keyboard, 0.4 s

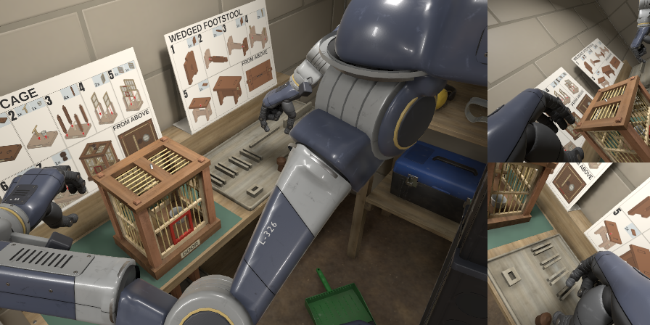R 59 577 894, 0 100 0, -96 0 29, 25, tips 15 19 124, 16 74 125, 6 44 75, -10 40 66, -21 39 60. L -314 443 483, 5 82 57, -7 57 -82, 34, tips 15 -22 124, 21 -71 126, 4 -71 126, -13 -72 122, -28 -74 109. Base. Camera 751, -3 61 79, 100 5 0

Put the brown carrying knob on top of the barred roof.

R> d13 f58 w28
